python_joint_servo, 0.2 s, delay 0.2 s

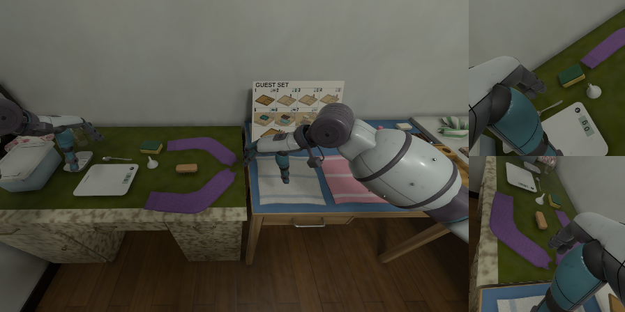R joints 68 50 -44 123 69 -69 -3, 612 -104 921, 2 5 -100, 51 86 5, 119, tips 21 -14 152, 30 130 154, 6 130 154. L joints 39 55 6 112 52 -83 15, 667 498 959, 0 0 -100, -100 0 0, 119, tips 21 13 152, 30 -130 154, 6 -130 154. Torso joints 438. Base. Head 0 46. Camera 216 0 1394, 70 0 -72, 0 -100 0
right.servo_j([1.190, 0.870, -0.773, 2.143, 1.201, -1.196, -0.045])
right.gripper.move(0.119)
right.move_thumb(0.021, -0.014, 0.152)
right.move_index(0.030, 0.130, 0.154)
right.move_middle(0.006, 0.130, 0.154)
left.servo_j([0.687, 0.963, 0.101, 1.963, 0.910, -1.449, 0.266])
left.gripper.move(0.119)
left.move_thumb(0.021, 0.013, 0.152)
left.move_index(0.030, -0.130, 0.154)
left.move_middle(0.006, -0.130, 0.154)
torso.move(0.438)
base.move(0.000, 0.000, 0.000)
head.move(-0.002, 0.800)

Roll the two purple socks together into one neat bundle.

right.servo_j([1.207, 0.826, -0.794, 2.119, 1.176, -1.212, -0.032])
right.move_thumb(0.021, -0.011, 0.153)
right.move_index(0.030, 0.127, 0.155)
right.move_middle(0.006, 0.126, 0.154)
left.servo_j([0.663, 0.951, 0.095, 2.006, 0.891, -1.451, 0.293])
left.move_thumb(0.021, 0.010, 0.153)
left.move_index(0.030, -0.127, 0.155)
left.move_middle(0.006, -0.127, 0.154)
